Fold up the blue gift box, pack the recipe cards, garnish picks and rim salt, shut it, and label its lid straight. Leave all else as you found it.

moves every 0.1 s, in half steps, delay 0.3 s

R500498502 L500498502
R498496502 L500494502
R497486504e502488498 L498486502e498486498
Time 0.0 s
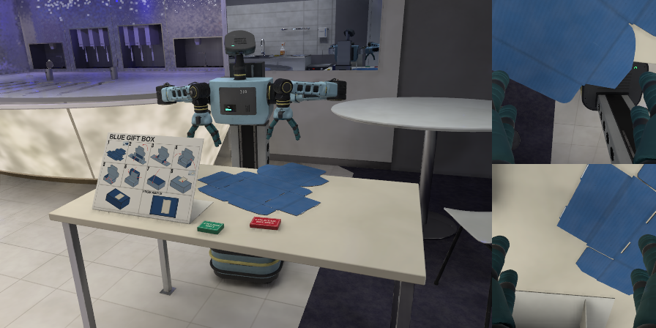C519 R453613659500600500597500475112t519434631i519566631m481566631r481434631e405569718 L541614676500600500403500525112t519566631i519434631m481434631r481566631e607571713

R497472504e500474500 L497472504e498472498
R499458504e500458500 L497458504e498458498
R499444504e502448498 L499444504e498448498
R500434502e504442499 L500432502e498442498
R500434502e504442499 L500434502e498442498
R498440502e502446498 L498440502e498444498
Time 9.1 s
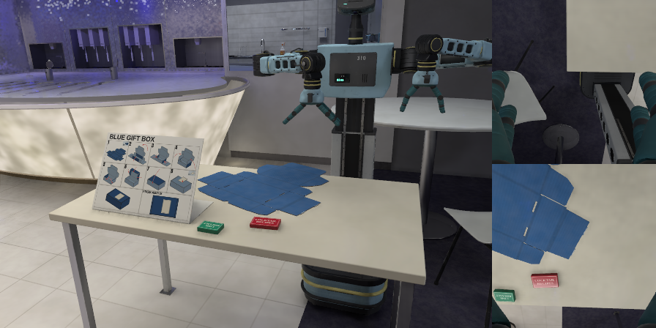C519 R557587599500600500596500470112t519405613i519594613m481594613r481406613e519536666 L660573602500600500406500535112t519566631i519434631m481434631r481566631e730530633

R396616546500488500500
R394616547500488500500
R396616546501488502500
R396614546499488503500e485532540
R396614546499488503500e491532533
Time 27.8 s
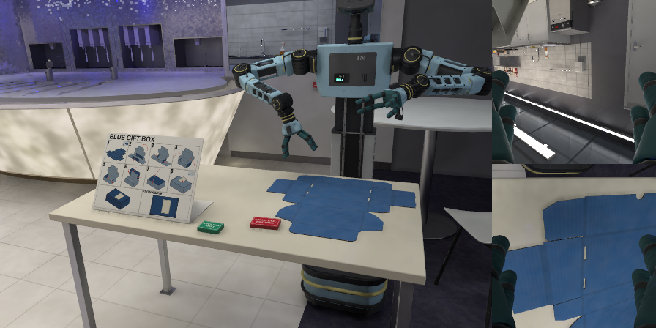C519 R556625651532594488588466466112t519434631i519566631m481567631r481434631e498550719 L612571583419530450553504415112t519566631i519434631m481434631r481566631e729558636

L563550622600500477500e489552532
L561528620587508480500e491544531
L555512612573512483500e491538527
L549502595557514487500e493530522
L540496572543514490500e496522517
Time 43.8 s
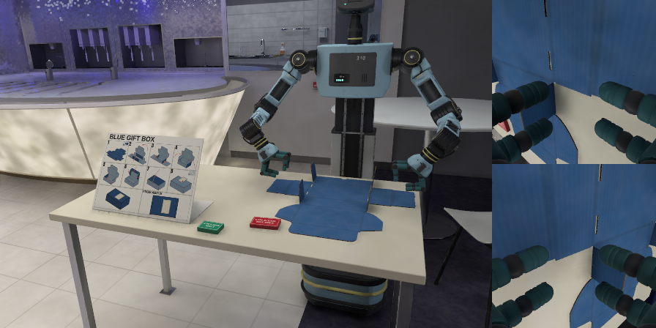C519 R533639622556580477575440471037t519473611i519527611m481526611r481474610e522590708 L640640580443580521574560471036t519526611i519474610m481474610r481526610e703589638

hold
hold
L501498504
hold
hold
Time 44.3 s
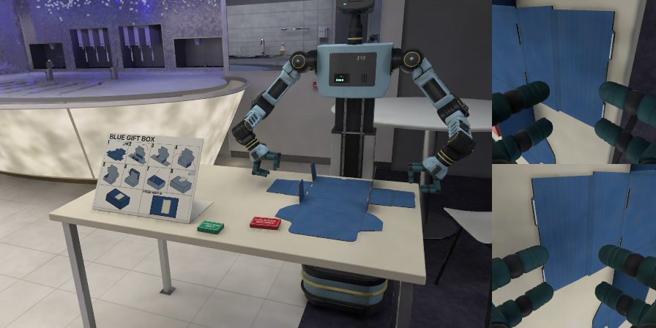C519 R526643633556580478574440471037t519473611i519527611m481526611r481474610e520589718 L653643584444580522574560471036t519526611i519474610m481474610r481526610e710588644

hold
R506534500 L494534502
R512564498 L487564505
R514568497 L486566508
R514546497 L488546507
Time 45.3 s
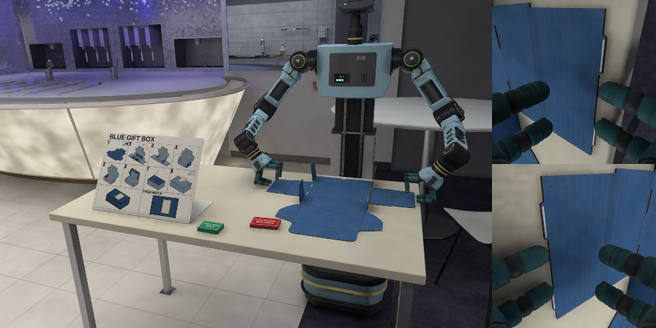C519 R529653632556580478574440471037t519473611i519527611m481526611r481474610e523591715 L650654585443580522574561471036t519526610i519474610m481474610r481526610e706591643

R510484498 L489486506
R512472498t500501499 L488474507
R516462496 L486464509
R523456493r500501499 L479456512
R529454491 L471452515t500499499
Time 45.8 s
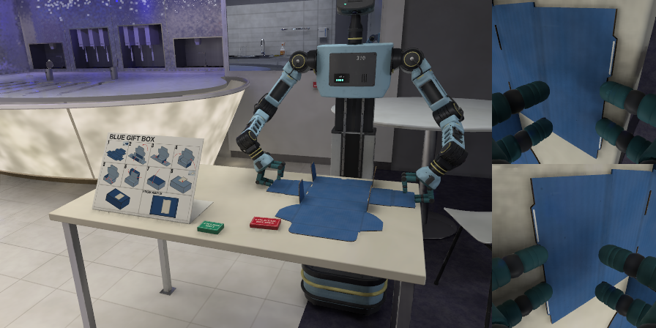C519 R530652632555581479575441471038t519472612i519527611m481526611r481473611e523591716 L649652586444580521575559471037t519527612i519474610m481474610r481527612e707591644

R538456488 L463454516r500499499
R544460486t500501499 L458458518t500499499r500499499
R549466483 L450466521
R551472483 L447472524
R553480482t500499501r500498502 L445480525
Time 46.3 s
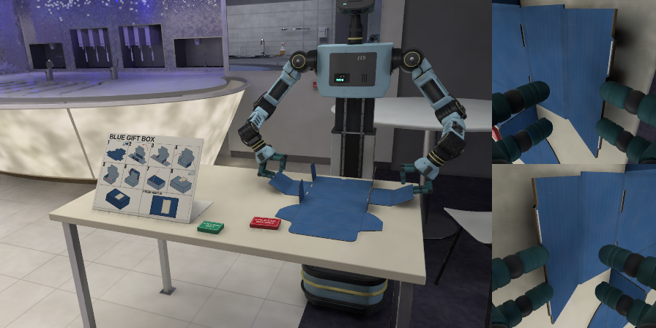C519 R533643631555581479576441471036t519474610i519527611m481526611r481474610e521590716 L646644587445581521575559471036t519526611i519474610m481474610r481527611e709589644

R553486482t500498502r500497503 L445486525t500502502r500502502
R546492485t500498503 L453494522t500503503
R533498490t500497503r500496503 L467500515r500503503
R504504500r500495503 L497506503t500505504r500504504
R476510511t500496503r500495503 L525512493r500505504
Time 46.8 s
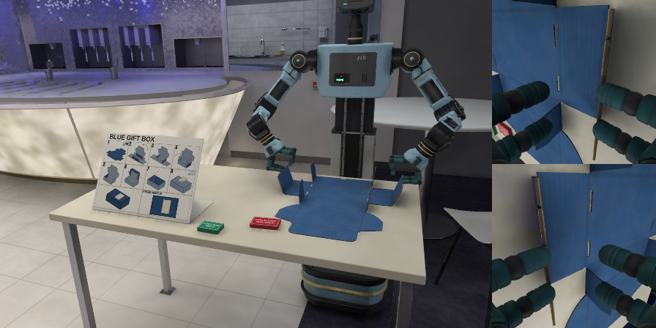C519 R542636627555581479575441471035t519476609i519527611m481526611r481476609e522591715 L637637591445581521575559471034t519524608i519474610m481474610r481524608e707590644

R448522522t500496503r500494503 L553524482t500506504r500506504
R433530527t500495503r500494503 L568530476t500506504r500506504
R435512527r500494503 L566514477t500507504r500506504
R448482522 L551484483r500505503
R475438512t500499500r500499500 L527438492t500502500r500501500
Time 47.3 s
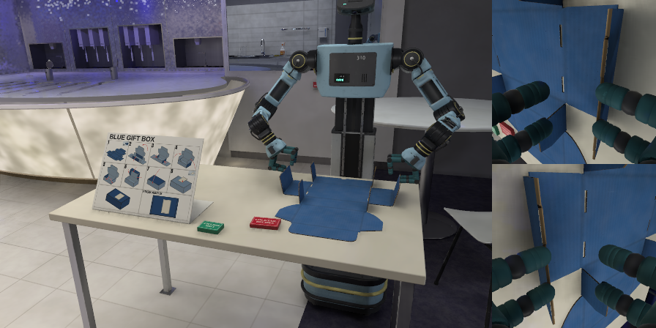C519 R540637628555580478575440471036t518475610i519527611m481526611r481475610e521590716 L639637590444580521575560471034t518524610i519474610m481474610r481524610e708590644

R498412507t500501498r500502498 L503412503t500498498r500498498
R510428503t500502498 L492428507
R508460499 L493460505t500498498
Lt500499499r500499499
hold
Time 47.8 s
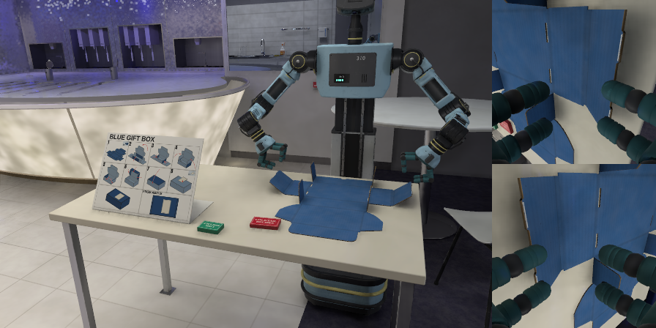C519 R533631631556580478575440471038t518472612i519527611m481526611r481472612e518587718 L646631587444580521575560471038t518528612i519474610m481474610r481528612e712587644

L501498502
hold
hold
hold
R500500504 L501498504
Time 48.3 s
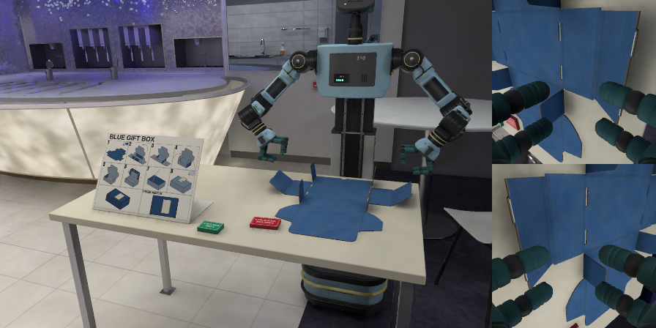C519 R534626631556580478575440471037t518474611i519527611m481526611r481474611e517586718 L645626587444580522574560471036t518526611i519474610m481474610r481526611e713586643

hold
R501498504
R501498504
L501500502
hold
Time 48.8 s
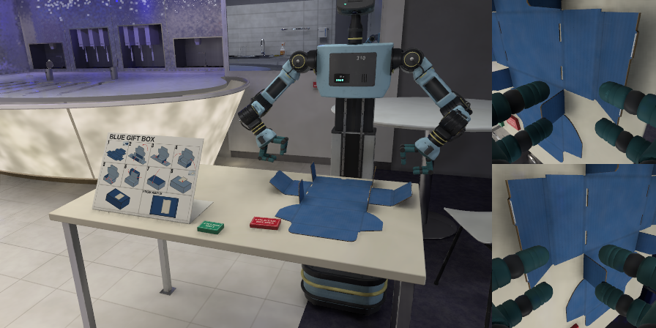C519 R534626631556580478575440471037t518474611i519527611m481526611r481474611e517586718 L645626588444580522574560471036t518526611i519474610m481474610r481526611e713586643

hold
R541478529 L457482516494500485500t500497499i500504499m500504499r500497499
R582456559501500502500 L413464529489500470500
R614442581 L379450542484500457500t500497499
R623442588 L370446545480500454500t500497499i500505499m500505499r500497499
R628458584503498497500 L369452543480500454500t500494499i500506499m500506499r500495499
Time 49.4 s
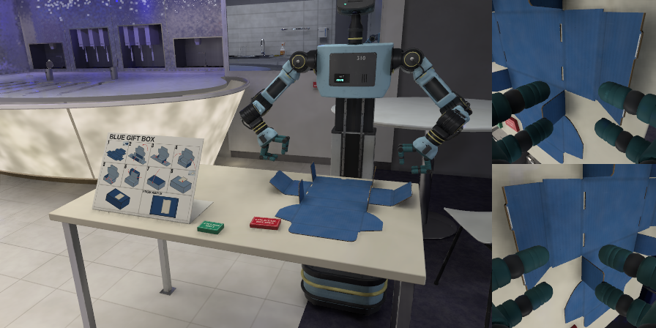C519 R537624633556580478575440471037t518474611i519527611m481526611r481474611e517586719 L642625588447582521577557470034t518525610i519475610m481475610r481525610e712586643

R633480576503498492500 L370462541481500456500r500494499
R636512566503498486500 L375488537483500461500t500495500i500505500m500505500r500495500
R638538559503500480500e554526546 L380516535485500467500t500495500i500505500m500505500r500495500
R633558552504500477500e562532541 L387550534487500471500t500495500i500505500m500505500r500495500
R622570546505500479500e563530536 L394576531488500475500t500495500i500505500m500505500r500495500
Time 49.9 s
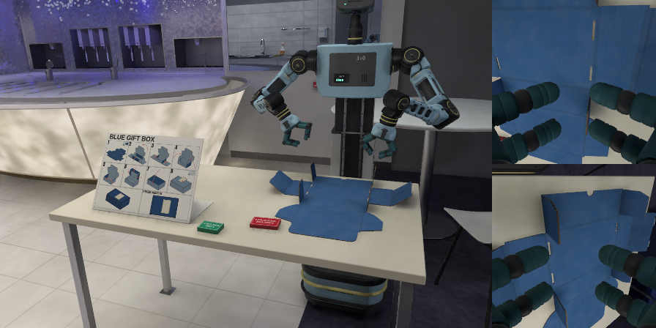C519 R563616650556580479575441470037t518474611i519527611m481526611r481474611e519585735 L615616597478597510591524465020t518518609i519482609m481482609r481520609e693586630

R587586531503500484500e552522525 L414596526490500480500t500495500i500505500m500505500r500495500
R550596520e541516517 L437608520493500488500t500495500i500505500m500505500r500495500
R522598509 L464618513495500493500t500495500i500505500m500505500r500495500
R510590505 L486624508t500495500i500505500m500505500r500495500
R505560502501500502500 L499618503t500495500i500505500m500505500r500495500
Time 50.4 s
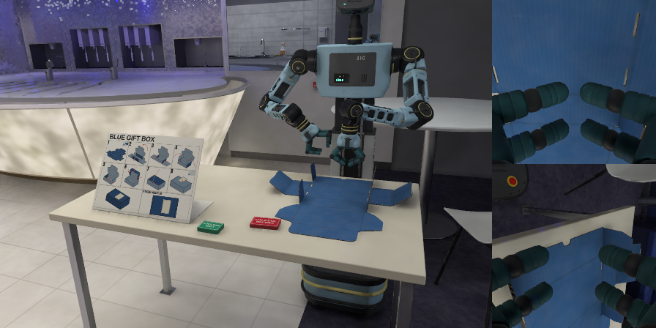C519 R587630659566573481566432468037t518474611i519527611m481526611r481474611e531590743 L593629603498600502593502464006t518511609i519489609m481489609r481513609e667585627

R501530504 L504606500r500495500
L505584502t500498499i500503498m500503498r500497498
R500502500 L505564502t500498498i500504497m500503498r500497498
R498500488 L503542503
R493496475 L503528503r500497498
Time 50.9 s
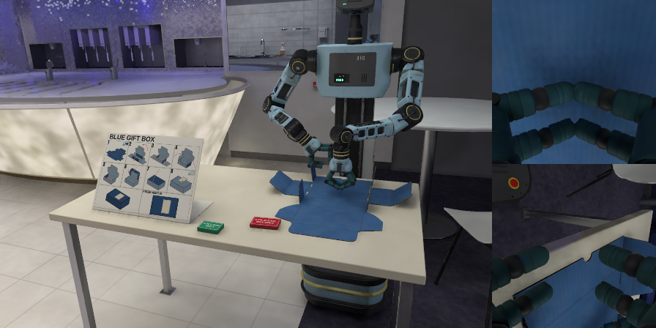C519 R589644660567572481565431468037t518474611i519527611m481526611r481474611e535592744 L589653603501600500593499464000t519506610i519493610m481494610r481507610e659588632

R489482466 Lt500494497i500508495m500508495r500492495
R484466459 Lt500491494i500513490m500513490r500487490
R483456455 Lt500490493i500515488m500515488r500485488
R483454451 Li500515489m500514489
R481458443 L507522502r500486490
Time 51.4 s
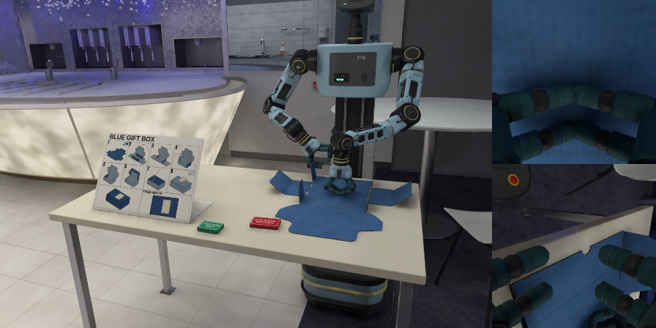C519 R587642656566572481566432468037t518474611i519527611m481526611r481474611e535593741 L589658603500600499593500464000t518505607i519494607m481495607r481506607e658589633

R480466437
R478476431
R478484431e504516437
R478492431
R482498442
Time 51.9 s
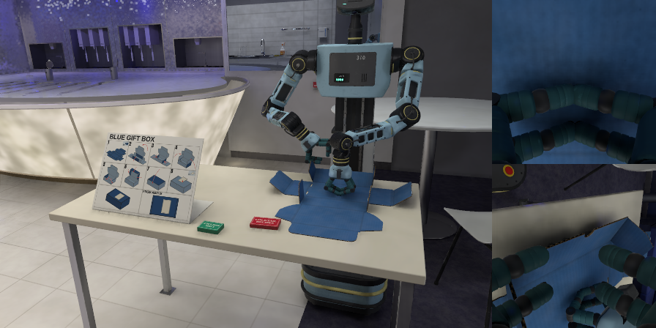C519 R584634646566573481566432468037t518474611i519527611m481526611r481474610e533596732 L589658603500600499593500464000t519504606i519495606m481496607r481506607e658589633

R493490477
R504476509r500498501
R501450508
R490432478r500498501
R471440430492498501500r500498501
